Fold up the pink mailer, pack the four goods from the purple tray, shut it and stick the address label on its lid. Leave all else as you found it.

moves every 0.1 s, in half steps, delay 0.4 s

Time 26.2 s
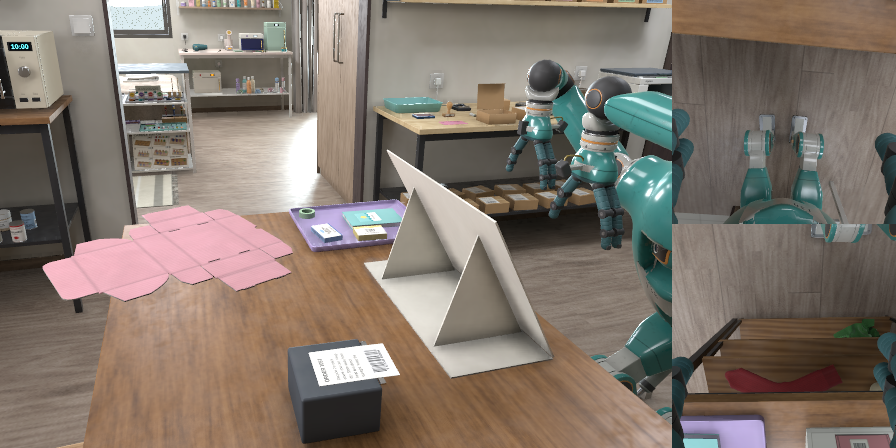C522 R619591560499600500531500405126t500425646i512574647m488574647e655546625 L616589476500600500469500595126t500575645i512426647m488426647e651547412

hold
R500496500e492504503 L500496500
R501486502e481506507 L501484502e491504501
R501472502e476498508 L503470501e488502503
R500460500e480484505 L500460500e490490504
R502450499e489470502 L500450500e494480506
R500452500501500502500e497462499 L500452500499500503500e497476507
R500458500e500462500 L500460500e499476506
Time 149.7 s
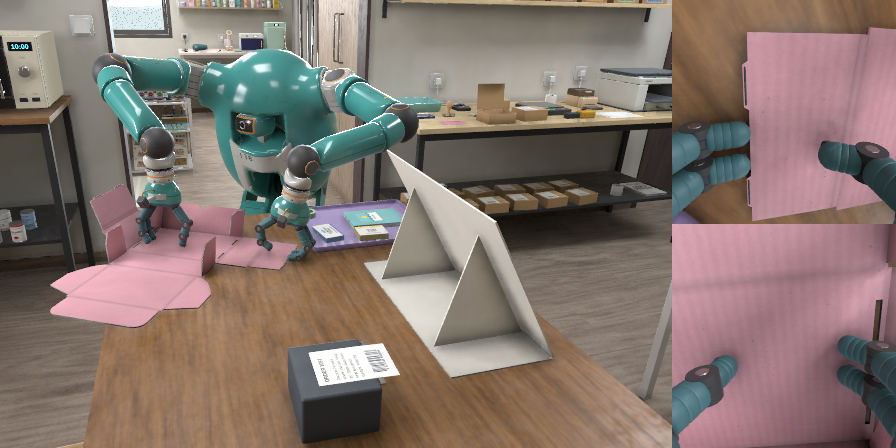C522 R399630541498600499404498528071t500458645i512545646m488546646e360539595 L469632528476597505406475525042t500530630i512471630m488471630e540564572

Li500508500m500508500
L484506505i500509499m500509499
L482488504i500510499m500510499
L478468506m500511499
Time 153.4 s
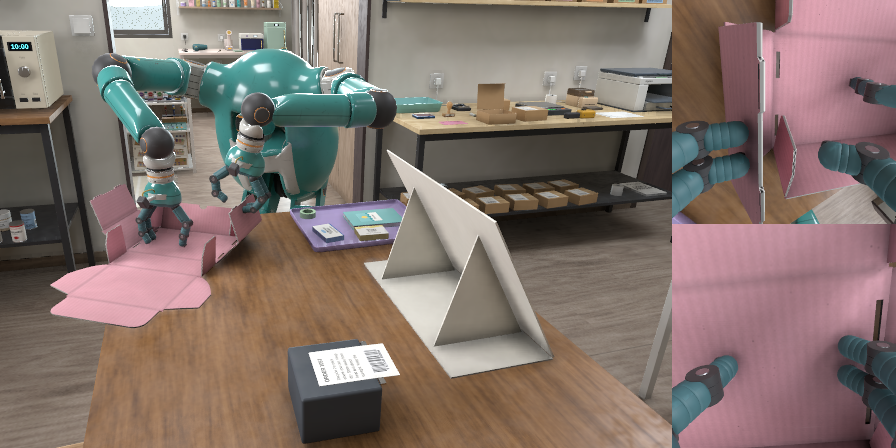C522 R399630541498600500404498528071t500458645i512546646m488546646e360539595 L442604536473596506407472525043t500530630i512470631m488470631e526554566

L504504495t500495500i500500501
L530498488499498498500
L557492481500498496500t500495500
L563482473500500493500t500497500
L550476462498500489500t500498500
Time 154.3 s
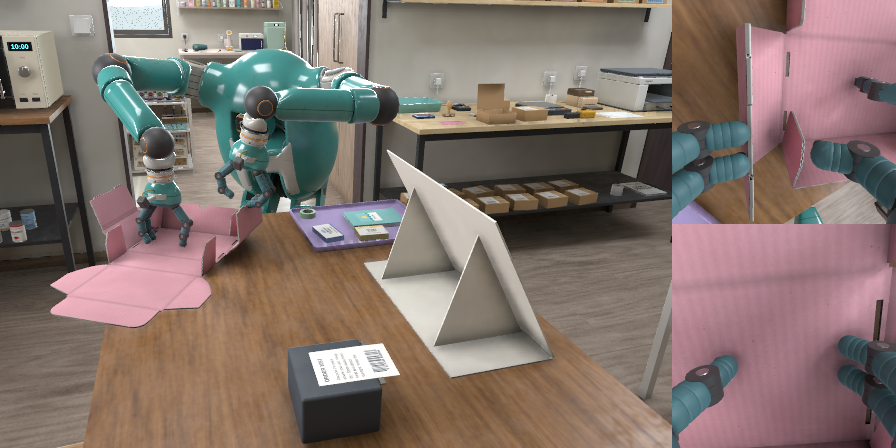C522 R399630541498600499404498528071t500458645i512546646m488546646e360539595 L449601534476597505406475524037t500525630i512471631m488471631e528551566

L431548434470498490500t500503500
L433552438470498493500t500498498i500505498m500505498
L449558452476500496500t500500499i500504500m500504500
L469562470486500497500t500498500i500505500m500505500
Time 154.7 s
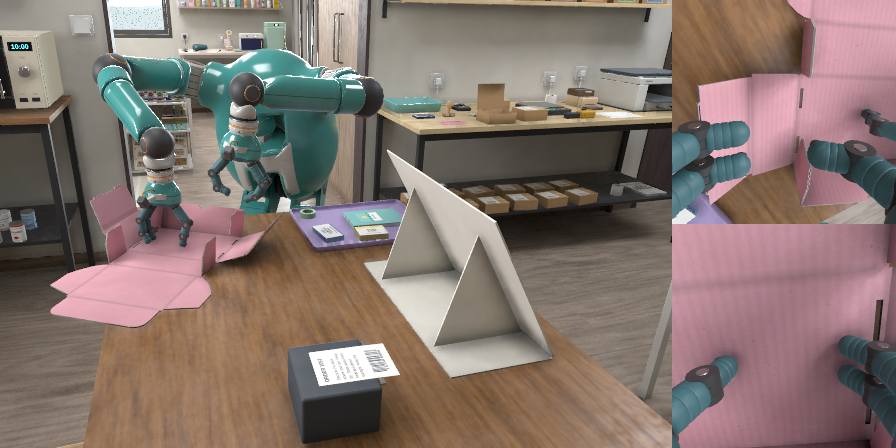C522 R399630541498600500404498528071t500458645i512546646m488546646e360539595 L445596521487599497404488524035t500524630i512471631m488471631e515547564

L486564485493500500500t500499501i500504501m500504501
L493562493i500505500m500505500
L498560497t500498500i500505500m500505500
L498558497t500501499i500502499m500501499
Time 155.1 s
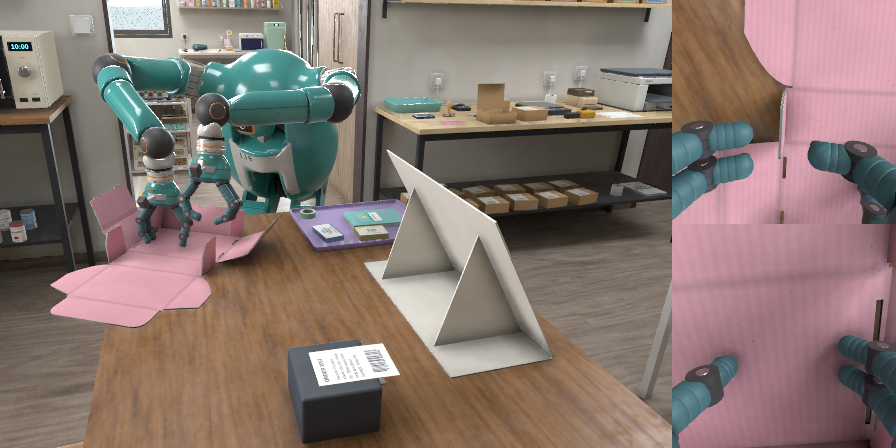C522 R399630541498600500404498528071t500458645i512546646m488546646e360539595 L433606509493597477403499525032t500523629i512474630m488474630e499551563

L498538497t500493496i500507497m500507497
Lt500499500i500501500m500501500
Lt500497499i500503499m500503499
Lt500494498i500506498m500506498
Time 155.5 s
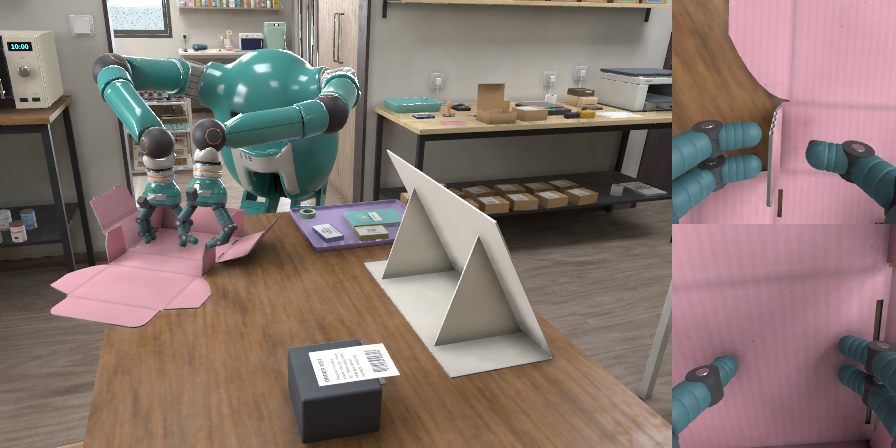C522 R399630541498600499404498528071t500458645i512546646m488546646e360539595 L431617507493596474403500525027t500522630i512478631m488478630e497558563

Lt500498501i500503501m500503501
Lt500498502i500503502m500503502
Lt500498502i500503502m500502502
Lt500497501i500504501m500504501
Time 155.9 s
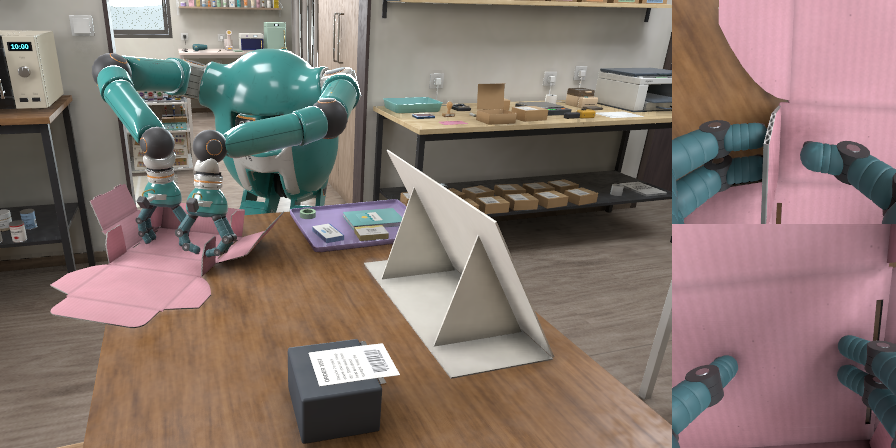C522 R399630541498600499404498528071t500458645i512546646m488546646e360539595 L431623507493596474403500525020t500519628i512482630m488482629e497560563

Lt500496500i500505500m500505500
Lt500496500i500505500m500505500
Lt500496500i500505500m500505500
Lt500496500i500505500m500505500
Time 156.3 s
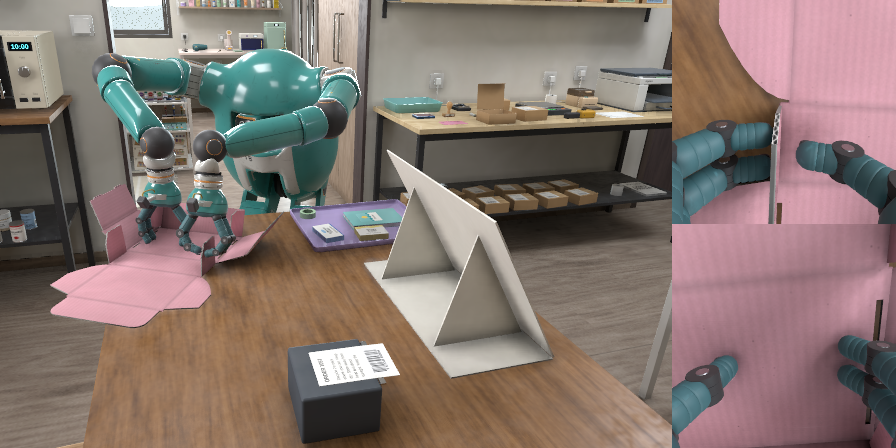C522 R399630541498600499404498528071t500458645i512546646m488546646e360539595 L431623507493596474403500525013t500516629i512486631m488486630e497560563

Lt500496500i500504500m500505500
Lt500499498i500502498m500502498
Lt500494495i500506496m500505496
Lt500489491i500509493m500509493
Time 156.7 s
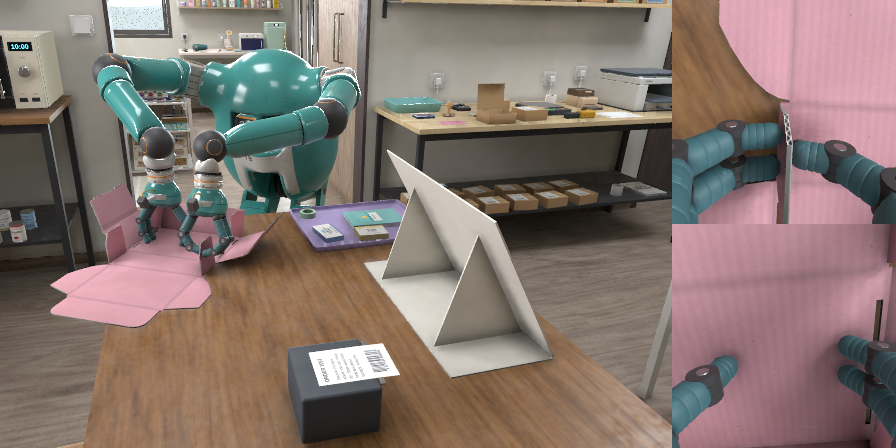C522 R399630541498600500404498528071t500458645i512546646m488546646e360539595 L431623507493596474403500525002t500511629i512492631m488491631e497560563

Lt500488491i500510493
Lt500488492i500511494m500511494
hold
hold
hold
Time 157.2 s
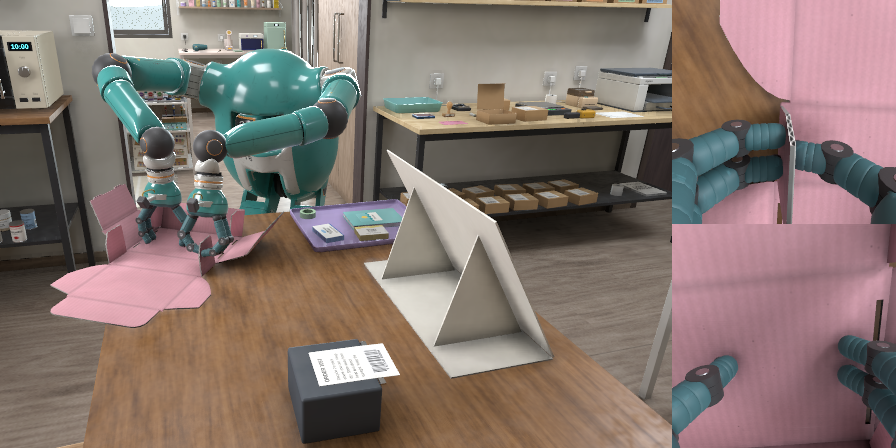C522 R399630541498600500404498528071t500458645i512546646m488546646e360539595 L431623507493596474403500525000t500510628i512494630m488493630e497560563

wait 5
L497502499
R496536505497498499500 L499494510497500502500
R496534505491498501500 L501486521492500503500
R496532505488498500500 L503484528492500503500e538478497
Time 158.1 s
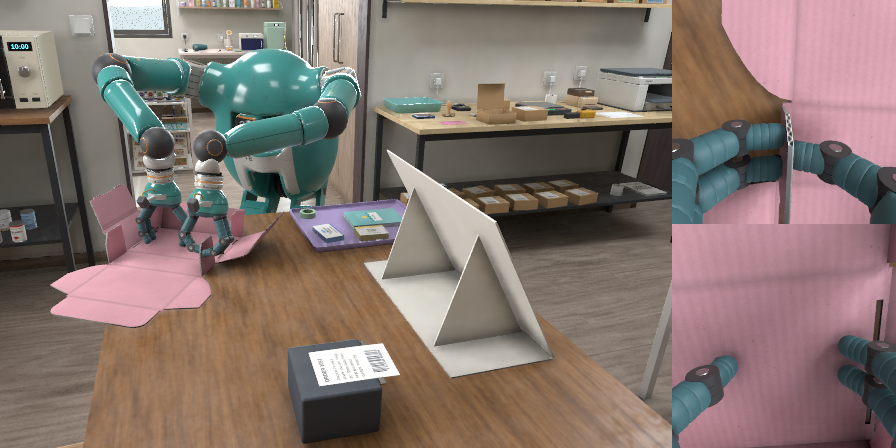C522 R399630541498600500404498528071t500458645i512546646m488546646e360539595 L432623507493596474403500525000t500509628i512494630m488493630e497560563

R496532505487498501500 L504484533492500503500
R495530503487498501500 L504486537493502504500
R495530503487498501500 L504492540493502504500
R495528503485498502500 L505498542492500503500
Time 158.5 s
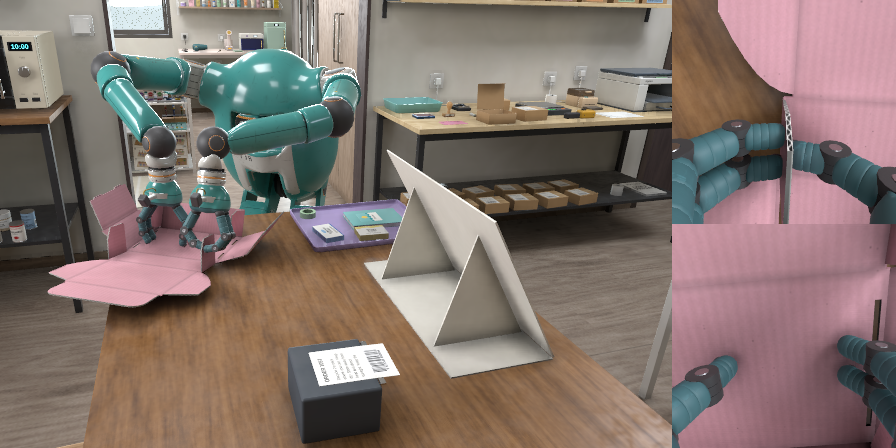C522 R399630541497600495404498527071t500458645i512545646m488546645e359538595 L432621510493595470403500524000t500509629i512494630m488494631e500559563

R494526501485498502500 L504502545492502503500
R494526501487500501500 L504510545492502503500
R493524500486500500500 L505516542493502504500
R493524500484498501500 L504522540493502504500
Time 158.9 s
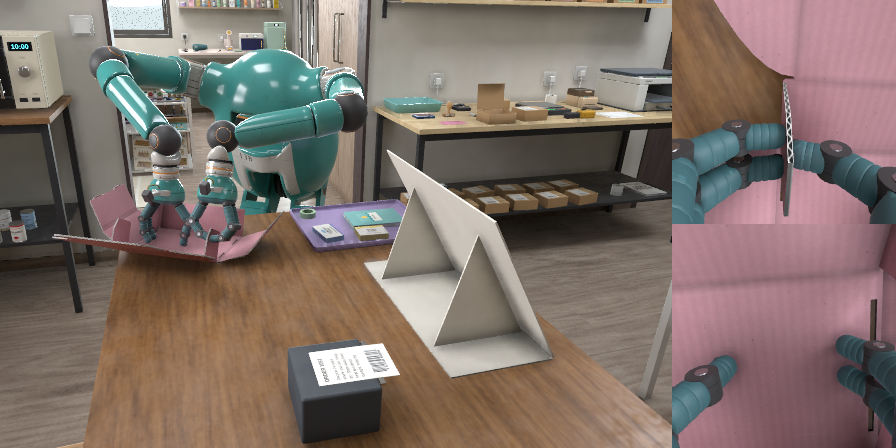C522 R399629542494599486404498526071t500457645i512544647m488546645e358535596 L434619516491592463403500524000t500509629i512494630m488494631e508555563

R493524500484498501500e497498502 L502526537492502503500
R494522499486498500500e500500500 L500534531492502503500
R494522499487498498500e498500501 L499536522494504501500
R493520497491498496500e492504503 L498532515
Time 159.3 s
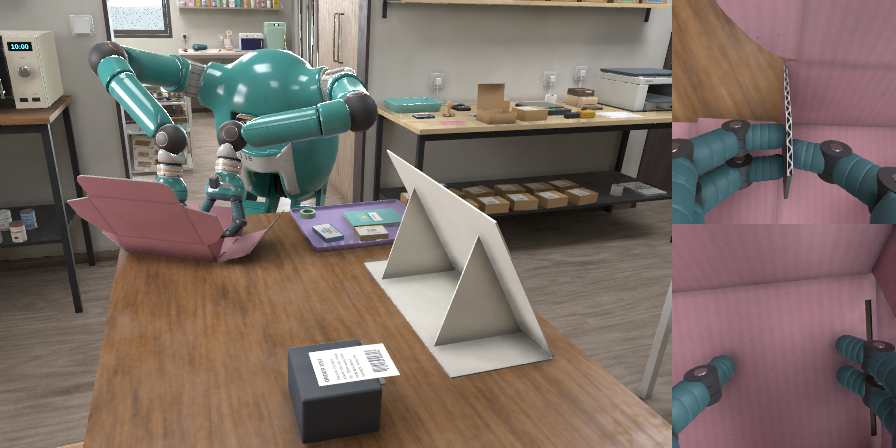C522 R399629542491597477404497526072t500456645i512544647m488545644e357532597 L436620523489589456403500523000t500509630i512494630m488495631e514555563

R493522497495498496500e489510502 L496520505
Rt500499500i500501500m500501503 L494514501503502501500
Rm500501503 L496514500
hold
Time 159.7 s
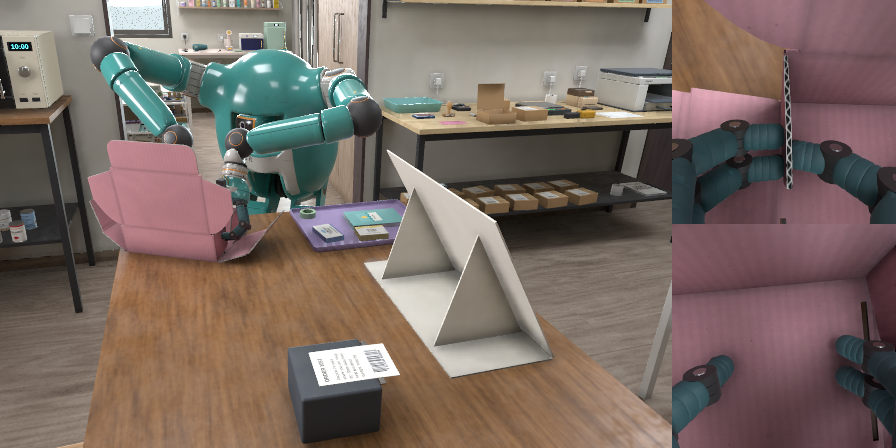C522 R399629543488594467404497526072t500455645i512544647m488544644e359529597 L437624529487585449403500524000t500509629i512493630m488494631e517559564

R493516497t500498500i500502500m500503504 L496514500502502499500
R491490505499496494500 L496514500500498500500
R491460515499494491500m500504504 L496514500500496500500
R494434520m500502501 L497512499500496500500i500510495m500511492
R494422528501496494500m500499499
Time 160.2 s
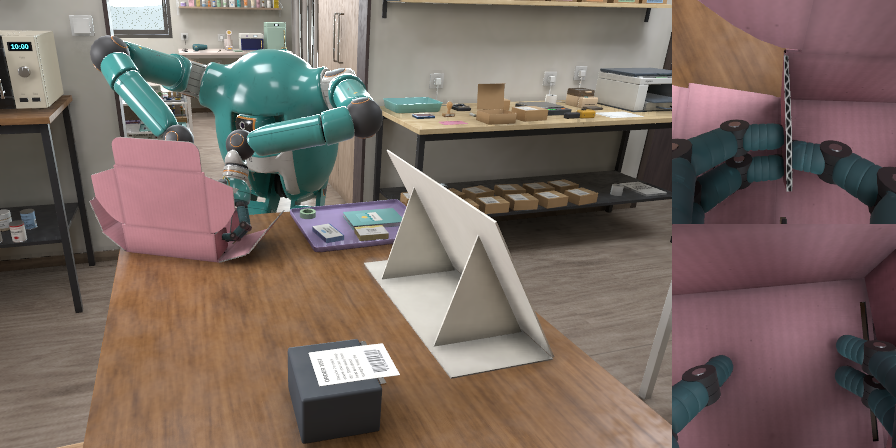C522 R399629543488593467404496526073t500454645i512545647m488544644e359529597 L437625529487585449403499524000t500509629i512493630m488494631e517559564

R485422533505496497500e466450544 L500510500
R475424536508498497500m500499498e463450551
R470426540510500496500m500500499
R469434538510500496500
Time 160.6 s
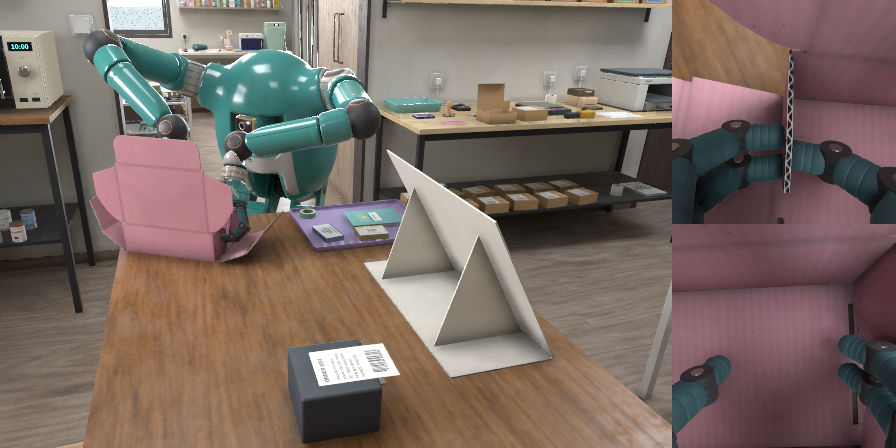C522 R398621546492594466403500524077t500453645i512546647m488548649e353524602 L437625529488584447402499521000t500509628i512494630m488494631e517560564

R481458523
R495488508503500501500
hold
hold
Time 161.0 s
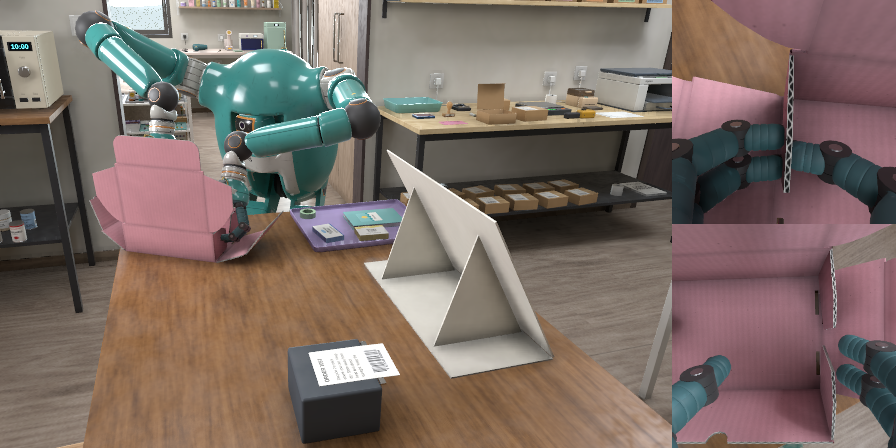C522 R394606553494595469402501522076t500453645i512546647m488546647e345514613 L437625529488584447402499521000t500509628i512494630m488494630e517560564

R499502498
hold
R498502497
hold
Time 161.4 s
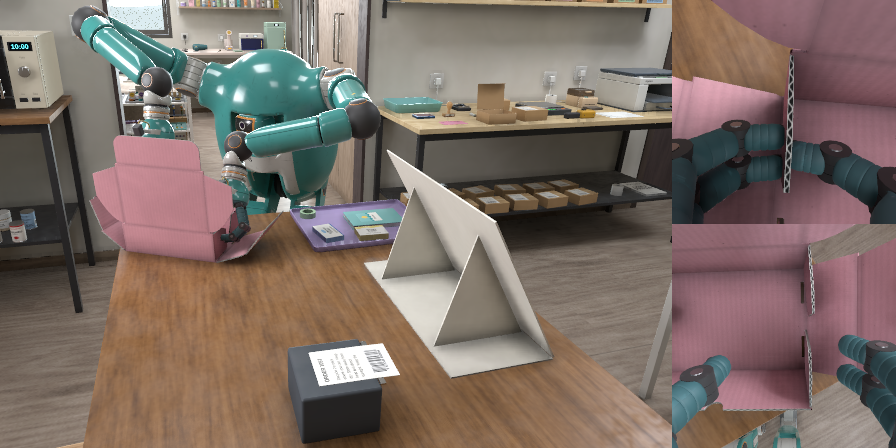C522 R391598557495596473402501522076t500453645i512546647m488546647e342512617 L437625529488584447402499521000t500509628i512494630m488494630e517560564

hold
hold
R486514508t500506495i500492493m500492492 L500510500489504502500
R473528517502502499500t500511489i500489487m500488487 L501512502480506503500
R469534519503504498500t500512486i500487484m500487485 L501510502485504502500
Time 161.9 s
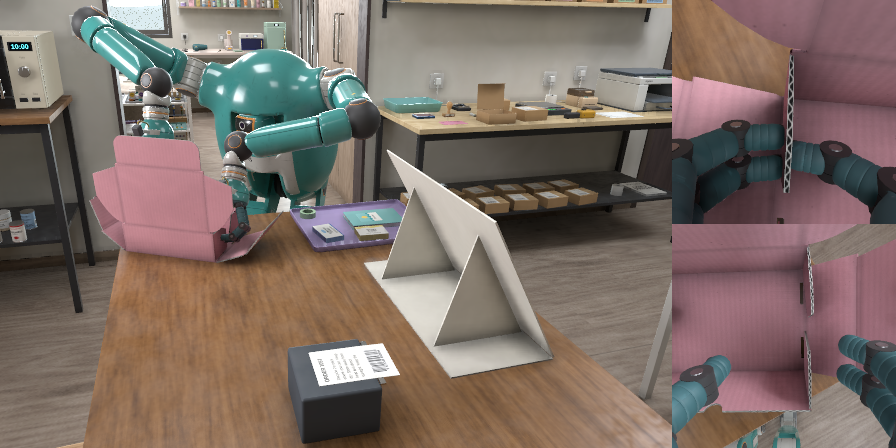C522 R391599557495596473403501522076t500453645i512546647m488546647e342512617 L437625529488584447402499521000t500509628i512494630m488494630e517560564

R473532517t500511488i500489489m500489490 L500508500
R480532513t500508493i500489495m500490495 Lt500489493i500510495m500512491
R488530507501500502500i500490499m500490499e498508497
R494528501t500503499i500489500m500489500e505502492
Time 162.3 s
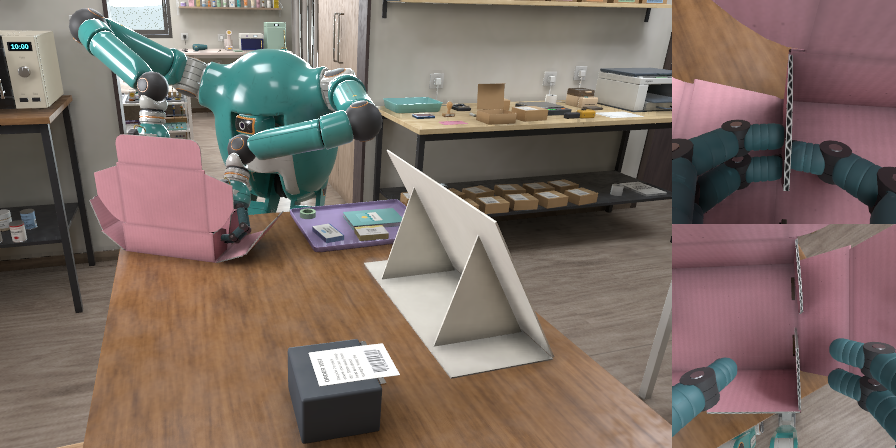C522 R388601559495596473403502523063t500459641i512539641m488538640e339514618 L437625529486580441403500523000t500509628i512494630m488494630e517561564

R499526498t500504500i500495500m500495500e504508491
R500526500t500506501i500495500m500495500e501514490
R500526500t500506501e503512489
R502524499t500504500e504508491
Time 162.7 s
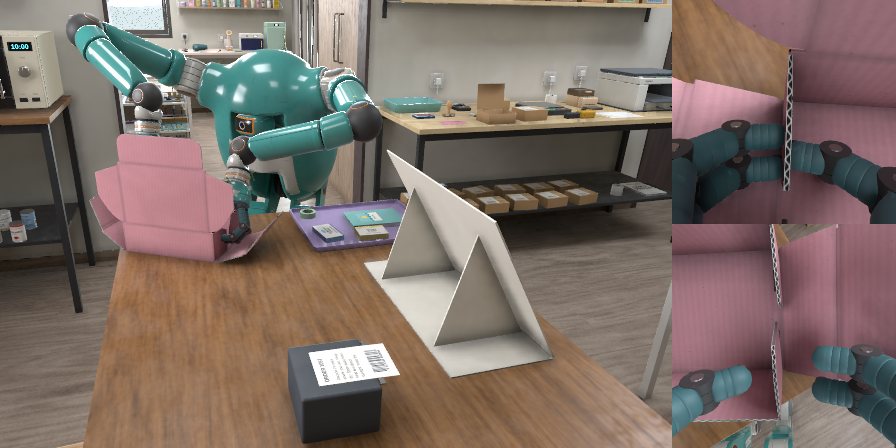C522 R383609562495597475403501524036t500471629i512524631m488524631e337516619 L437626529485578439403500523000t500509628i512494630m488494630e518561564

R500526500t500504500e504510491
R500526500t500504500
R501524497t500502499i500498499m500498499
R499524498t500502500i500499500m500499500
